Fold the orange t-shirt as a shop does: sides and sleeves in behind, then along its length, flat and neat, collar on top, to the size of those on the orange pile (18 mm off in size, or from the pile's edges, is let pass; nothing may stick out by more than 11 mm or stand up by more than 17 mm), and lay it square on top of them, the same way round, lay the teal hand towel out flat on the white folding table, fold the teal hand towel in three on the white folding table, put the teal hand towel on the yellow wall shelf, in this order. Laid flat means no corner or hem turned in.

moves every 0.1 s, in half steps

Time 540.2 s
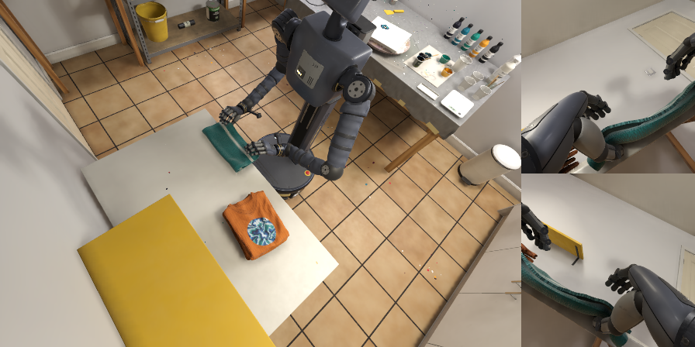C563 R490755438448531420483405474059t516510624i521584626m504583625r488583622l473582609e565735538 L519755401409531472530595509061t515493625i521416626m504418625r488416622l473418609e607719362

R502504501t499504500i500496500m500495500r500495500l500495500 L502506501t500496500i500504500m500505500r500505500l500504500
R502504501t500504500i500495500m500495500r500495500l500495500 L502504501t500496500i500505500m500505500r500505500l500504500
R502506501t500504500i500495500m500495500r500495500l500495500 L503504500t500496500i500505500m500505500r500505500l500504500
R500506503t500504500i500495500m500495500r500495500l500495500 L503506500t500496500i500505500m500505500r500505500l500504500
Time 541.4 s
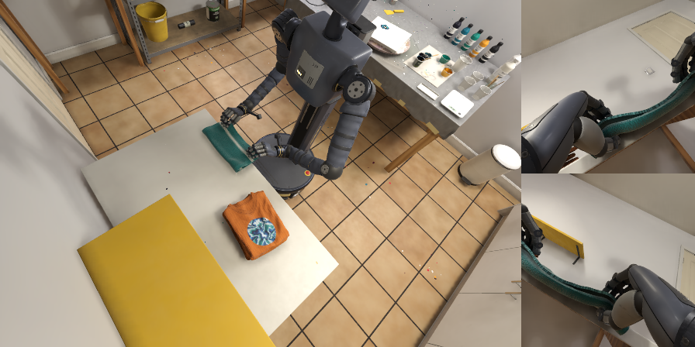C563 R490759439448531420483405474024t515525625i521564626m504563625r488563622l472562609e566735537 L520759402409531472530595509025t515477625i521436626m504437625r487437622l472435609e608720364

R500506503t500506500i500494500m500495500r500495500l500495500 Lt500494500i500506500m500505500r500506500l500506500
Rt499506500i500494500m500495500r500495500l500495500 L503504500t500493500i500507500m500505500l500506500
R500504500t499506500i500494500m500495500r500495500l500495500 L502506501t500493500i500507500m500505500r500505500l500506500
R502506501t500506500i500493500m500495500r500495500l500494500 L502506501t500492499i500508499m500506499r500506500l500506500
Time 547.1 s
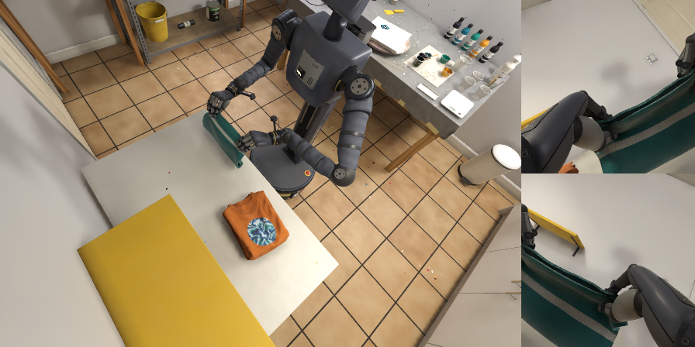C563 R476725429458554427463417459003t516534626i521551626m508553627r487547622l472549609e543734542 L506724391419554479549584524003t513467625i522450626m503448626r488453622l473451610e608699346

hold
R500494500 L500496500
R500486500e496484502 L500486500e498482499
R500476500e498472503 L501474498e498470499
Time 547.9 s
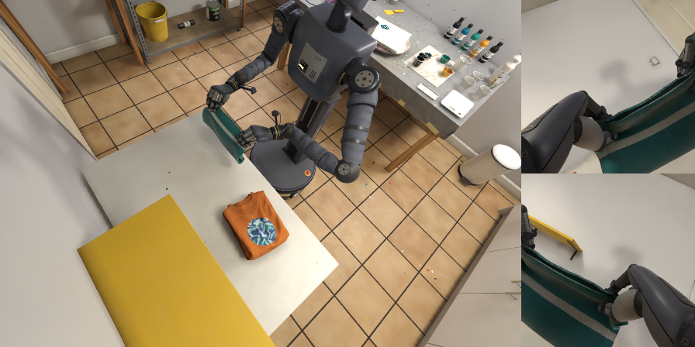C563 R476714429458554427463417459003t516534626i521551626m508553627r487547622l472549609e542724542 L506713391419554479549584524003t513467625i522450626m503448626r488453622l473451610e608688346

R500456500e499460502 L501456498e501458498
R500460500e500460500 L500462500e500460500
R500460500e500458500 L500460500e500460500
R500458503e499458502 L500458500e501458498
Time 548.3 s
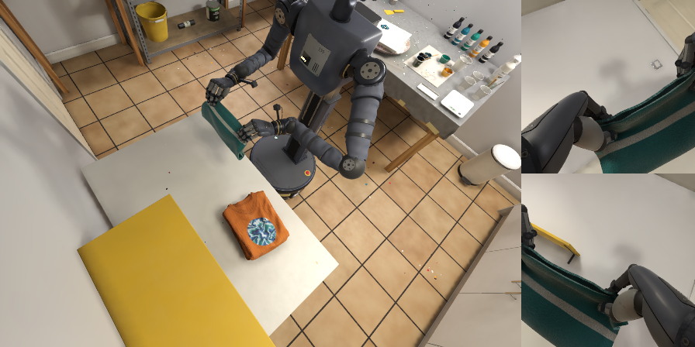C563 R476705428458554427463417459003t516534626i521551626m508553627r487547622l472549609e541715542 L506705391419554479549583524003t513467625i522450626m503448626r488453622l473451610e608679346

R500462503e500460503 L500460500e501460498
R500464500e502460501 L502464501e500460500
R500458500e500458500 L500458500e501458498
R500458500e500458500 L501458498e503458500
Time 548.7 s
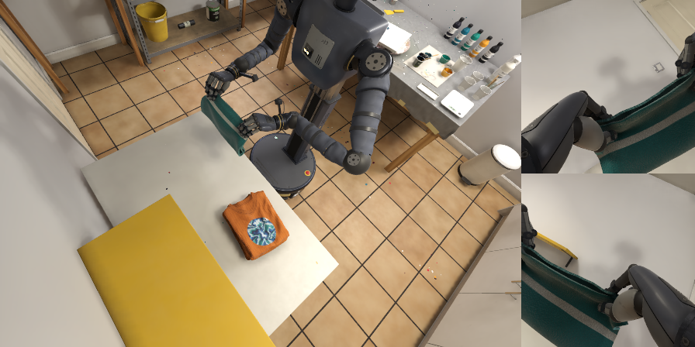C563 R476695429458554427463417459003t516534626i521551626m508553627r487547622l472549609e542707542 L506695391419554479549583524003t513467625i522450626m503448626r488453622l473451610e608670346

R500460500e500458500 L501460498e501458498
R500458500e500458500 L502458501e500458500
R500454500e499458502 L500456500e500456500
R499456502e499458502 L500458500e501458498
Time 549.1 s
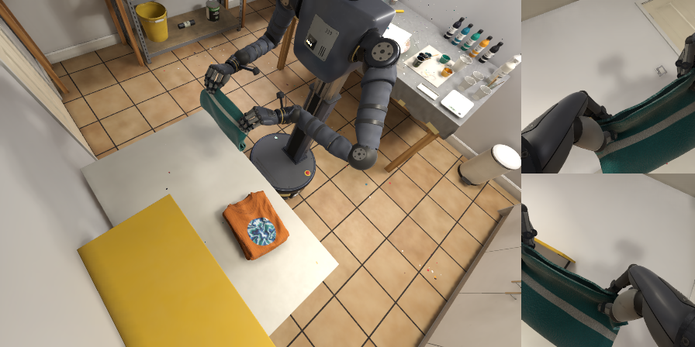C563 R476686428458554427463417459003t516534626i521552626m508553627r487547622l472549609e541697542 L506686390419554479549584524003t513467625i522450626m503448626r488453622l473451610e608661346

R502462501e502460501 L500462500e500460500
R502462501e502460501 L500460500e501460498
R500462500e500460500 L500460500e501460498
R500466500e503460500 L503466500e502462501
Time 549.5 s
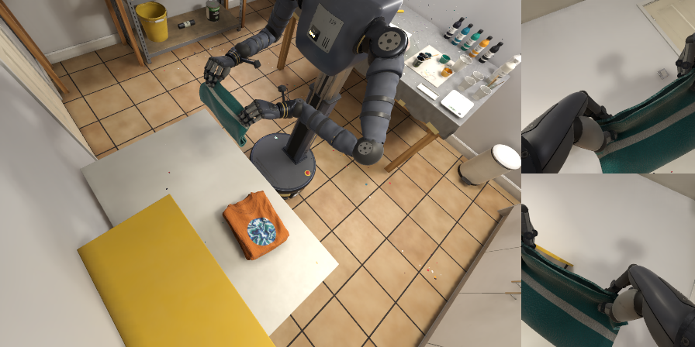C563 R476677429458554427463417459003t516534626i521552626m508553627r487547622l472549609e542689542 L506677390419554479549583524003t513467625i522450626m503448626r488453622l473451610e608652346

R500478500e506466499 L502478501e502468501
R500490500e504482501 L500490500
Re500496500
hold
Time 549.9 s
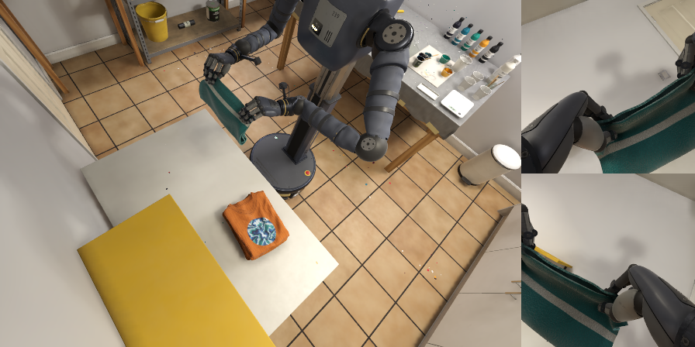C563 R476675428458554427463417459003t516534626i521552626m508553627r487547622l472549609e542684542 L506674391419554479549584524003t513467625i522450626m503448626r488453622l473451610e608648346

hold
hold
hold
hold
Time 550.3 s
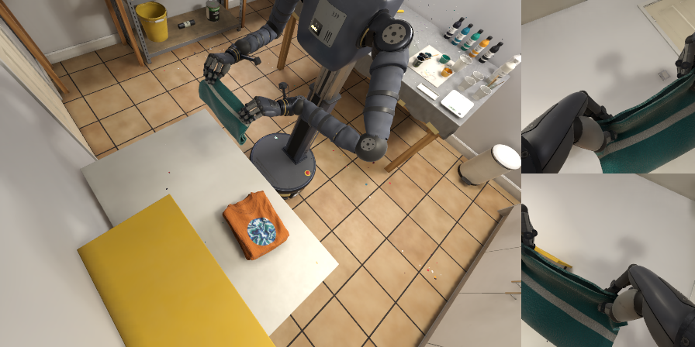C563 R476675428458554427463417459003t516534626i521552626m508553627r487547622l472549609e542684542 L506674390419554479549583524003t513467625i522450626m503448626r488453622l473451610e608648346

B500500502
B501500508
B501500517
B502500527
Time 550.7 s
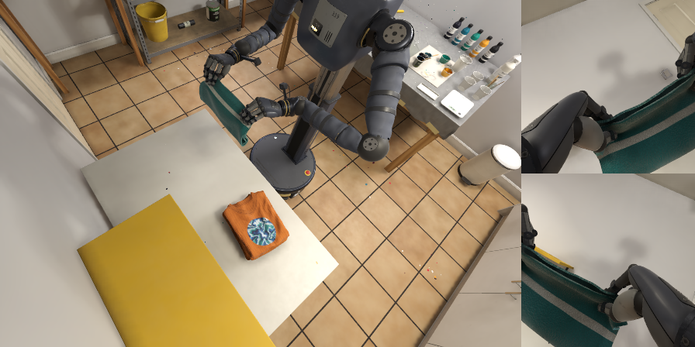C563 R477675426460554426464417458003t516534626i521552626m508553627r487547622l472549609e541684541 L508674388419554477549584525003t513467625i522450626m503448626r488453622l473451610e610648346

L503500497 B502500535
B503500542
B504500549
B504500556
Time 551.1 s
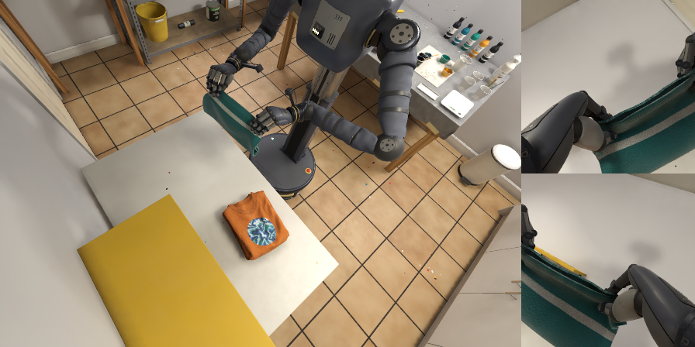C563 R483675410469554422470417454003t516534626i521552626m508553627r487547622l472549609e532684532 L518674377423554467545584531003t513467625i522450626m503448626r488453622l473451610e625648348

R501500499 L501500499 B504500562
B505500567
B506500571
L503498500 B506500575
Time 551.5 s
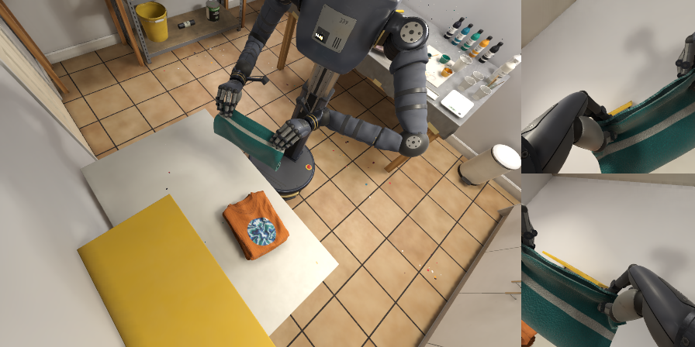C563 R494675390483554418478417449003t516534626i521552626m508553627r487547622l472549609e520684516 L535674363430554454539583539003t513467625i522450626m503448626r487453622l473451610e648648354

R499498498500498500500 B505500579
R500498500m497487493 B505501581
B506501582
B507501582
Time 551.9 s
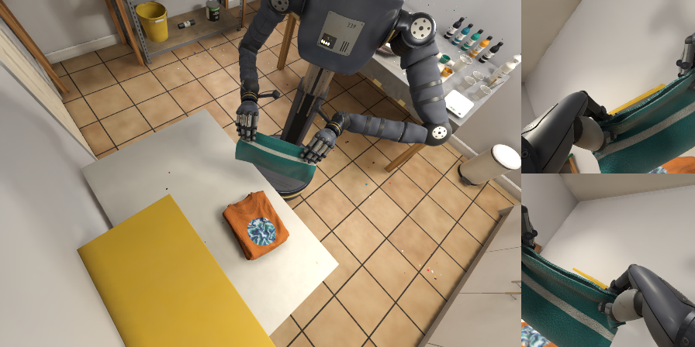C563 R519674363506554416493417445002t516534626i521552626m501551626r487547622l472549609e509684494 L565674348444554437528583548003t513467624i522450626m503448626r487452622l473451610e674648368

L502500499 B506501582
Rt505544477i497474487 B506501581
B506501578
B505500574
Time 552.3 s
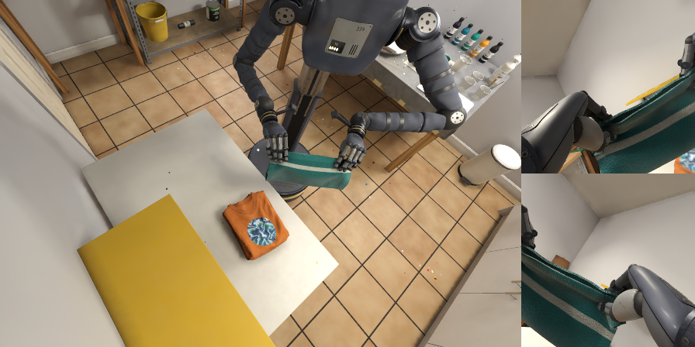C563 R547675345527554420506417445002t517535626i522552626m501551626r487547622l472549609e505684470 L595674342461554425515583553003t512467624i522450626m503448626r487452622l473451610e696648388

B505500570
B505500566
B504500561
R498500500 B504500554
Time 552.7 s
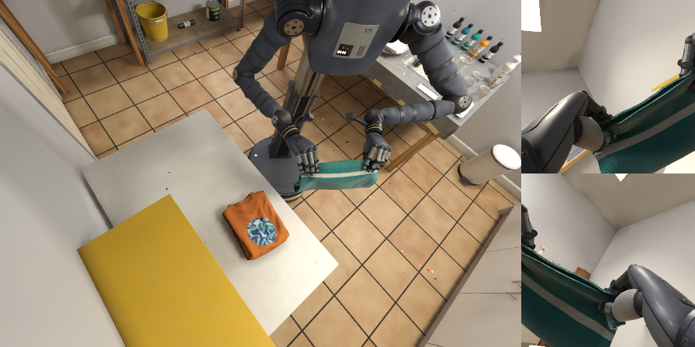C563 R569674336541554427516417447002t517535626i522552626m501550626r487547622l472549609e506684450 L617674343475554420505583555003t512467624i522450626m503448626r487452622l473451610e709648408

B504500547
L498498500 B503500540
B502500532
R496500501 B501500524
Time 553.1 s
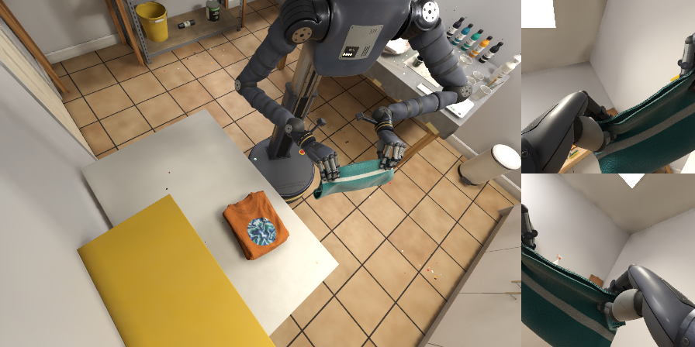C563 R589675333551554433524417450002t517535626i522552626m501550625r487547622l472549609e509684438 L635674346488554417497583555003t512467624i522450625m503448626r487452622l473451610e716648422

L498500501 B501500515
R496498501500502500500 B501500507
B505500501
B513500499
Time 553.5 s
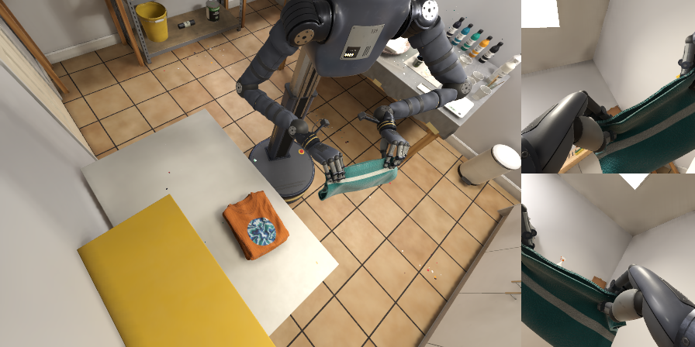C563 R592674332552554434525417451002t517535626i522552626m501550625r487547622l472549609e510684435 L638674346490554416496584555003t512467624i522450625m503448626r487452622l473451610e717648424

B525500499
R502504492 B536500500
B546500500
B554500500
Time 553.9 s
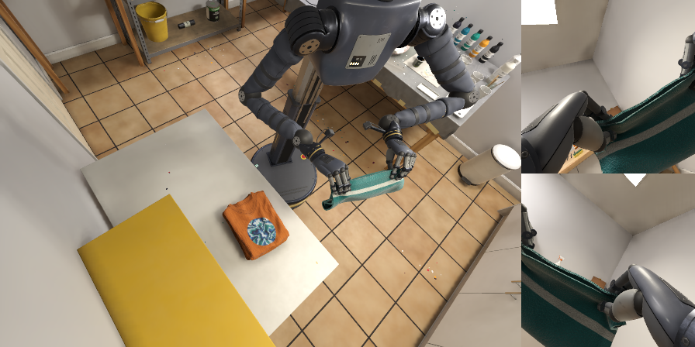C563 R596674318552554434525417451002t517535626i522552626m501550625r487547622l472549609e514684421 L642674332490554416496584555003t512467624i522450625m503448626r487452622l473451610e721648410

B559500500
B563500500
B565500499
B565500499
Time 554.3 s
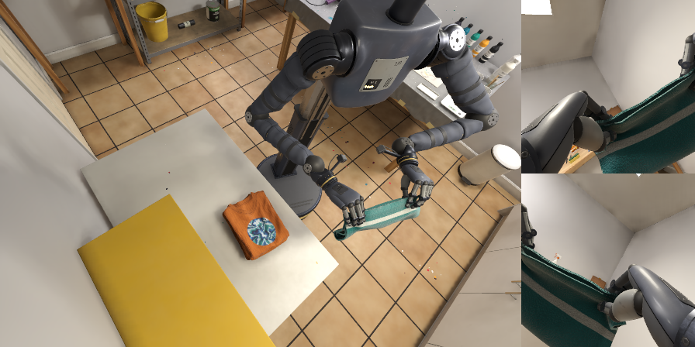C563 R603674292552554434525417451002t517535626i522552626m501550625r487547622l472549609e522684395 L650674306490554417496584555003t512467624i522450625m503448626r487452622l473451610e728648384

L501500498 B563500500
B559500500
B552500500
B544500500
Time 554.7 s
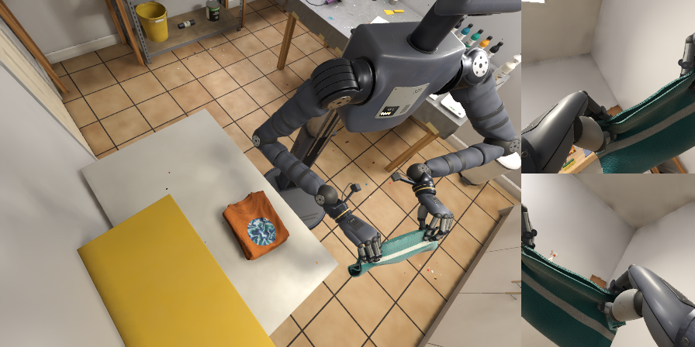C563 R610675266552555434525417450002t517535626i522552626m501550625r487547622l472549609e529684370 L657675280490555417496583555003t512467624i522450625m503448626r487452622l473451610e735648359

B535500500
B524500500
B513500500
B504500498
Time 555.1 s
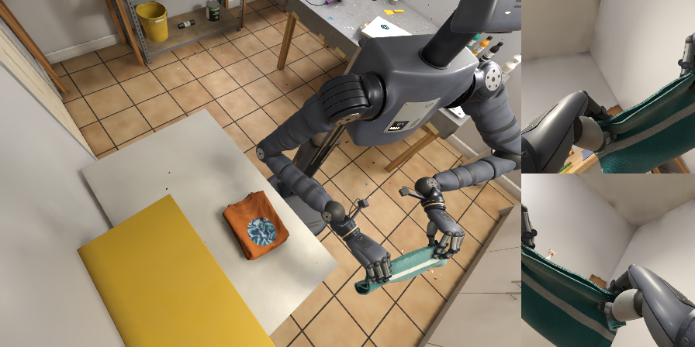C563 R614675255552555434525417450002t517535626i522552626m501550625r487547622l472549609e532684359 L660675269490555417496583555003t512467624i522450625m503448626r487452622l473451610e738648348

B500500492
B500500483
B502500474
L499502496 B503500466
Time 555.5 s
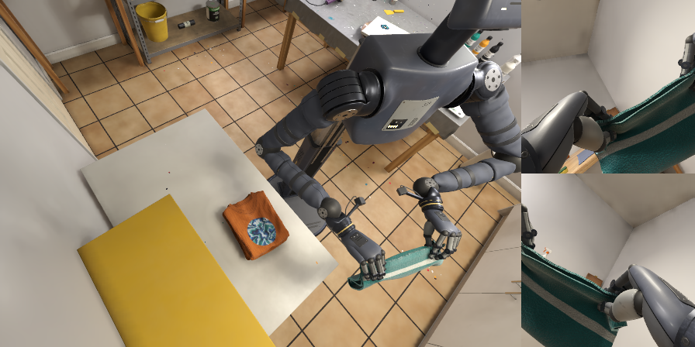C563 R609674256550554432523417450002t517535626i522552626m501550625r487547622l472549609e531684363 L656674269487554417497584555003t512467624i522450625m503448626r487452622l473451610e736648342

R497502495 B503500459
L498500500 B503500451
B504500444
B505500438
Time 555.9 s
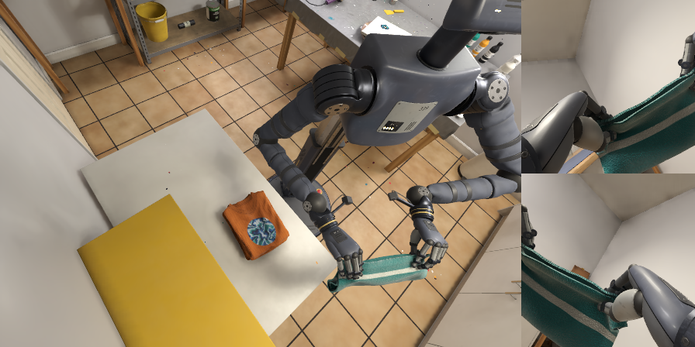C563 R589674257539554426515417447002t517535626i522552626m501550625r487547622l472549609e529684374 L637674262474554420506584555003t512467624i522450626m503448626r487452622l473451610e729648324

B505500434
B505500429
R498500500 L498500498500502500500 B506500425
B506500421
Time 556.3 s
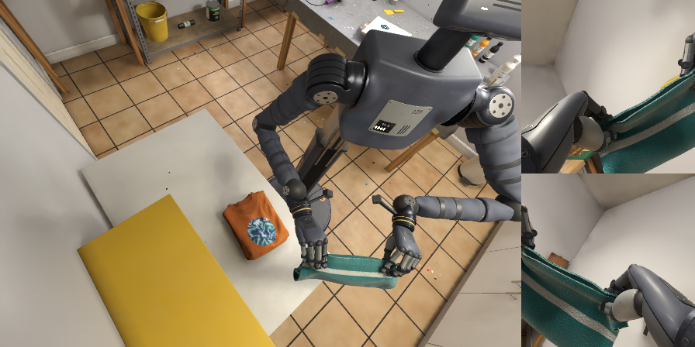C563 R562675263522555419503417445001t517535626i522552626m501550625r487547622l472549609e528684391 L611674258458554427518583552003t512467624i522450626m502448626r487452622l473451610e714648299

B506500419
B506500418
B506500418
B506500418
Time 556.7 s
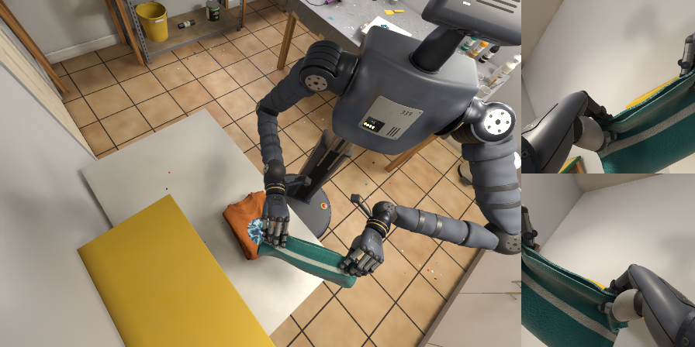C563 R534675278502554416490417446001t516535626i522552626m501550626r487547622l472549609e532684410 L580674261441554440530584546003t513467624i522450626m502448626r488453621l473451610e690648275

B506500419
B506500422
B506500425
B505500430
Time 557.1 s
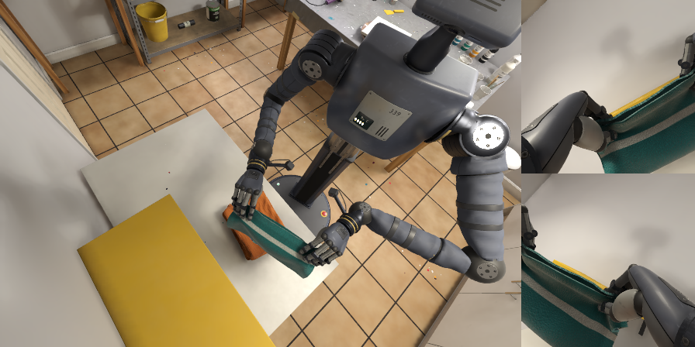C563 R514675295484554418479417449001t516535626i522552626m501550626r487547622l472549609e541684426 L555674269430554454539584539003t513467624i522450626m502448626r488453621l473451610e662648258

B505500435
B505500441
L503500500 B504500447
B503500454
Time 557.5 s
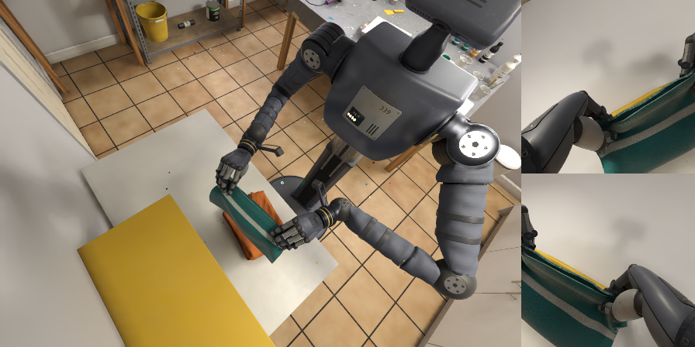C563 R497675316467554423468417455001t516535626i522552626m501550626r487547622l472549609e550684437 L532674282422554470546584530003t513467624i522450626m502448626r488453621l473451610e638648250

R501500499 B503500462
L504498498 B503500470
B502500479
R501498498 B501500488
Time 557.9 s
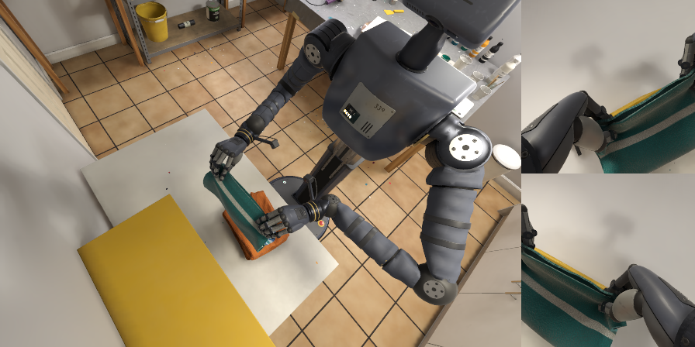C563 R492675326460554426464417458001t516535625i522552626m501550626r487547622l472549609e555684442 L523674289419554477549584525003t514467624i522450626m502448626r488453621l473451610e626648248

R501498498 B500500495
hold
hold
L501500498
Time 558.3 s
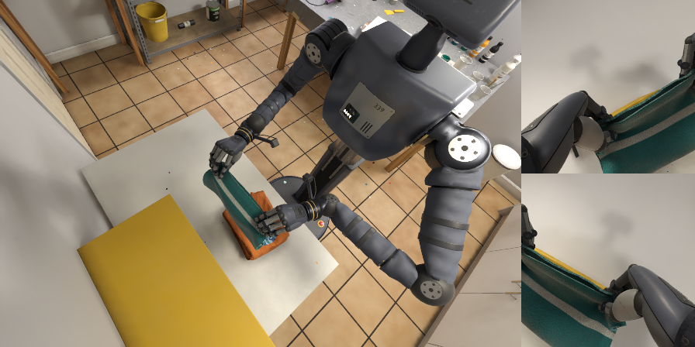C563 R491674328459554427464417458001t516535625i522552626m501550626r487547622l472549609e556684443 L522674290419554478549584525003t514466624i522450626m502448626r488453621l473451610e624648248

R500500500
hold
L502500501500498500500
hold
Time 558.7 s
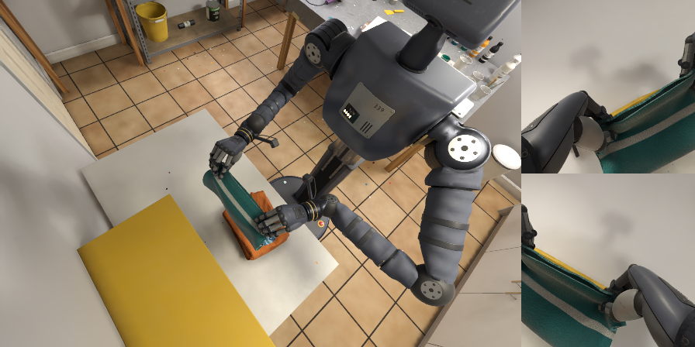C563 R491675328459554427464417458001t516535625i522552626m501550626r487547622l472549609e556684442 L522674290419554477549584525003t514466624i522450626m502448626r488453621l473451610e624648248

hold
hold
R500500500 L500500500
E500490
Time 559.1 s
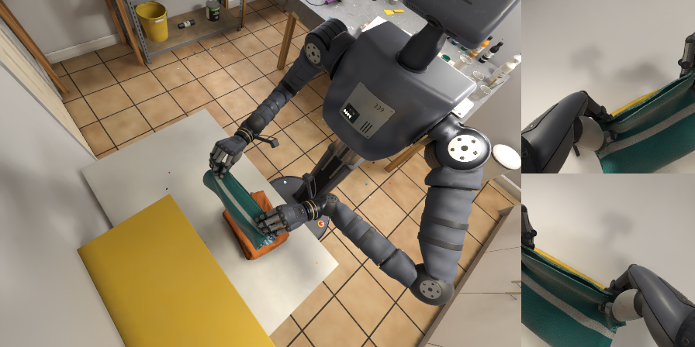C563 R491675328459554427464417458001t516535625i522552626m501550626r487547622l472549609e556684442 L522674290419554477549584525003t514466624i522450626m502448626r488453621l473451610e624649248

E500470
E500452
E500450
E500465
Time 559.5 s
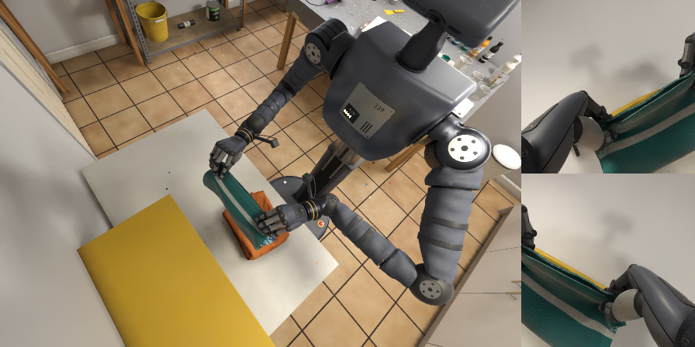C563 R491675328459554427464417458001t516535625i522552626m501550626r487547622l472549609e556684442 L522674290419554477549584525003t514466624i522450626m502448626r488453621l473451610e624649248

hold
hold
hold
hold
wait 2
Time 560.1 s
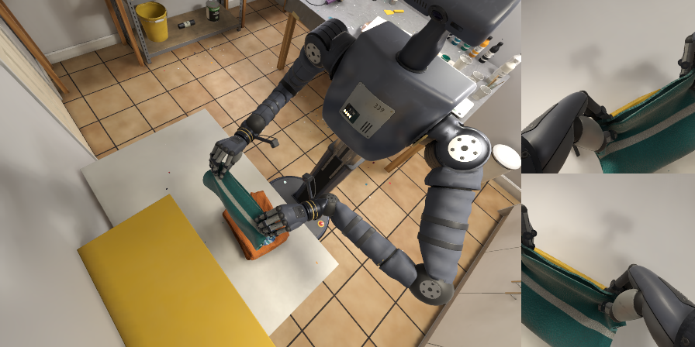C563 R491675328459554427464417458001t516535625i522552626m501550626r487547622l472549609e556684442 L522674290419554477549584525003t514466624i522450626m502448626r488453621l473451610e624649248

R501492498 L503492497
R504482495 L505482494
R507468488 L507468488
R508456481 L508456481
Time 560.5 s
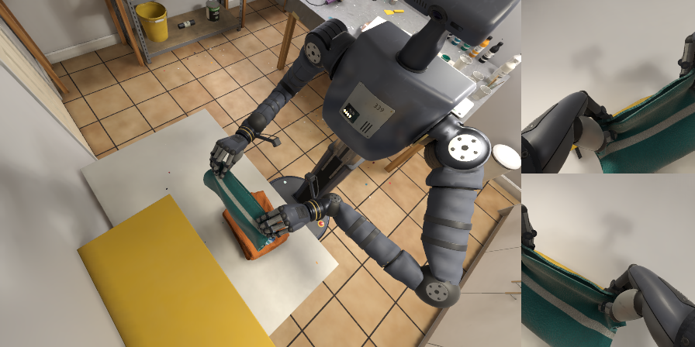C563 R492670326459554427464417458001t516535625i522552626m501550626r487547622l472549609e555685441 L523669288419554477549584525003t514466624i522450626m502448626r488453621l473451610e626647247

R506444474 L507444475e519460479
R507438469500498500500 L507438469e522454479
R504440467 L506438467e526454480
R503442464 L506442464e529454483
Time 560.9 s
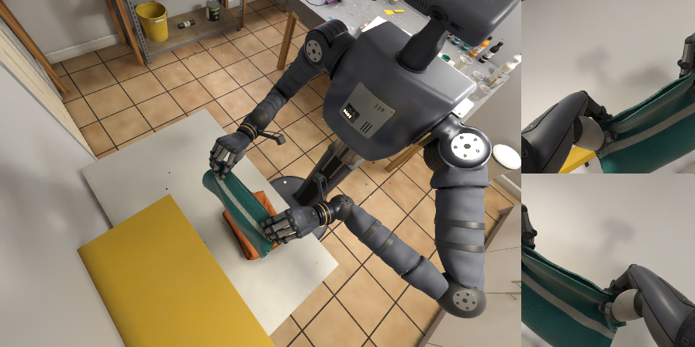C563 R493657319460554426464417458001t516535625i522552626m501550626r487547622l472549609e547686433 L524656282419554477549584525003t514466624i522450626m502448626r488453621l473451610e631638242

R503444461 L504444460
R503446458499500502500 L504444457
R500446452 L502444453499500502500
R497446446499500502500 L499446448
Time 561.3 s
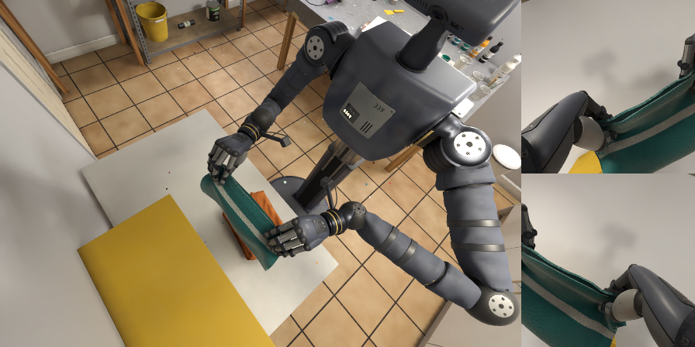C563 R493645309459554426465416459001t516535625i522552626m501550626r487547622l472549609e539687419 L525644272419554477548584525003t514466624i522450626m502448626r488453621l473451610e638629240

R494448444497500503500 L494450444499500502500
R490452443 L491454441497500503500
R485464445499500502500 L487464443e521470496
R481474447499500502500e459478452 L481474447499500502500e507476498
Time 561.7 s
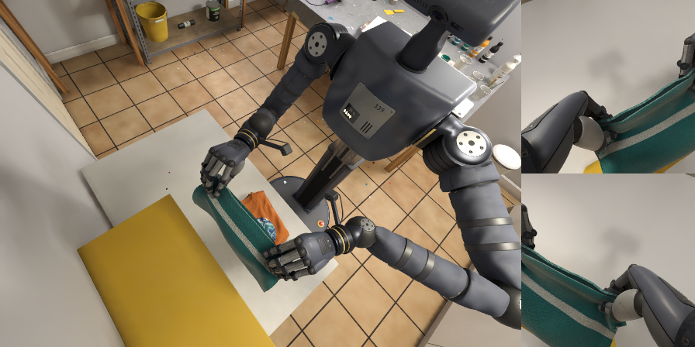C563 R491636296459552425466415459001t516535625i522552626m501550626r487547622l472549609e532685402 L522635259418552476547585524003t514466624i522450626m502448626r488453621l473451610e644622239

R475486449e452474467 L476484447499498502500
R468492451499500502500e461476469 L469492447
R462496449e461474471 L463496447499500502500
R460498445497500503500e459470472 L461496446497500503500
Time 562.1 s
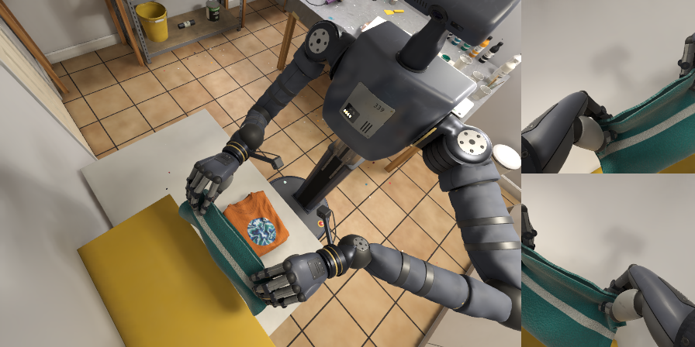C563 R483634284458551425467414460001t516535625i522552626m501550626r487547622l472549609e523680395 L515634247418551475546586524003t514466624i522449626m502448626r488453621l473451610e642620238

R458498443e456466472 L458498443
R455498444e462466467 L457498442499500502500
R451496446499500502500 L454496442
R450498447 L451498446499500502500
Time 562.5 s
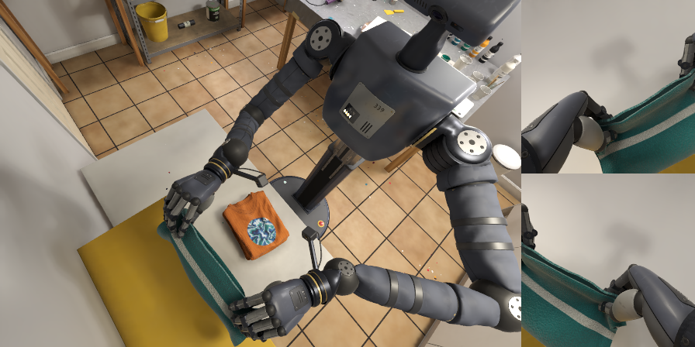C563 R475633273458550425468414461001t516535625i522552626m501551626r487547622l472549609e515672387 L506633236417550475545586523003t514466624i522449626m502448626r488453621l473451610e635621238

R449500449497500500500 L452500448499500502500
R449500451 L452500451e455506502
R447502455497500503500 L451502453497500503500e451506504
R448504456 L449504454e450516508
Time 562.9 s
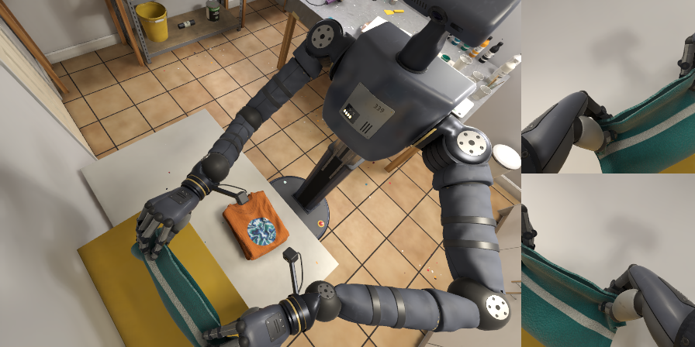C563 R462633261457548424470413462001t516535625i522552626m501551626r487547622l472549609e512666378 L493633224416548475544587522003t514466624i522449626m502448626r488453621l473451610e625623239

R447508457499500502500 L448506456
R447512457499500502500 L448510456499500502500
R447516457499500502500 L448512456497500503500
R446516459499500502500 L449514459e436536525
